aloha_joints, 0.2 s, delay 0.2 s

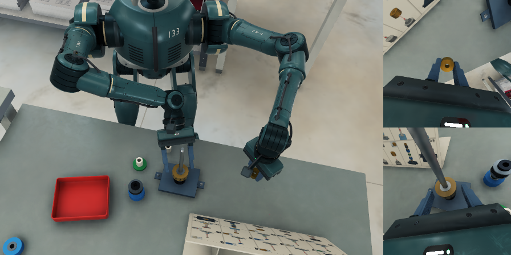R joints 114 4 -115 106 -126 72 111, 504 51 72, 77 6 -64, 8 -100 -1, 67. L joints 119 34 -124 69 118 -85 143, 562 273 115, -1 0 -100, -89 -45 1, 29. Torso joints 245. Base. Camera 964 -27 1037, -53 12 -84, 11 99 7
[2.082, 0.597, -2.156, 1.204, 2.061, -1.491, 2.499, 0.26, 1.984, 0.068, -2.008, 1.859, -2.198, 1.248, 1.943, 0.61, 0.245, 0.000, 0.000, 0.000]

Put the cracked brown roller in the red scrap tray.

[2.083, 0.597, -2.156, 1.204, 2.061, -1.492, 2.499, 0.18, 1.969, 0.068, -2.010, 1.806, -2.202, 1.218, 1.903, 0.61, 0.245, 0.000, 0.000, 0.000]
